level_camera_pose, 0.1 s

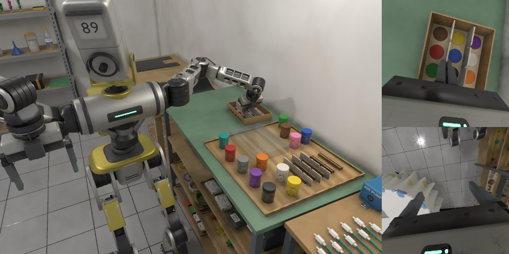R -359 408 487, 0 100 0, 88 0 48, 110. L 258 669 1276, -15 86 49, 95 0 30, 2. Base. Camera 705, -2 51 86, 100 5 0
R410602372500600500588500548110 L565667569485586549595500530002 B500500500

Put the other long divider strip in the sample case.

L565668569485586549595500530000
